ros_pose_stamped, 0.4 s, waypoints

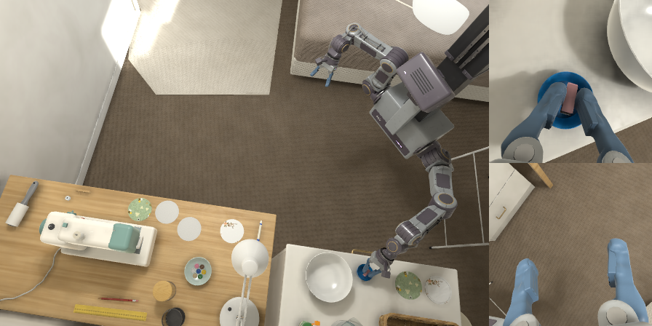R 290 -350 287, 45 18 -87, 29 -96 -5, 72. L 572 460 162, 58 24 -78, 37 -93 0, 10. Base. Camera 1079 242 1570, -20 -29 -93, -87 50 3
right_pose: {position: {x: 0.2903, y: -0.3503, z: 0.2866}, orientation: {x: -0.959, y: -0.134, z: -0.244, w: 0.059}}
right_gripper: {position: 0.0720}
left_pose: {position: {x: 0.5718, y: 0.4598, z: 0.1620}, orientation: {x: -0.925, y: -0.179, z: -0.328, w: 0.064}}
left_gripper: {position: 0.0100}
base: {forward: 0.0000, left: 0.0000, turn_left: 0.000}

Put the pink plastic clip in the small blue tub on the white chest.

left_pose: {position: {x: 0.5752, y: 0.4609, z: 0.1317}, orientation: {x: -0.925, y: -0.180, z: -0.329, w: 0.062}}
left_gripper: {position: 0.0072}
base: {forward: 0.0002, left: -0.0001, turn_left: 0.000}
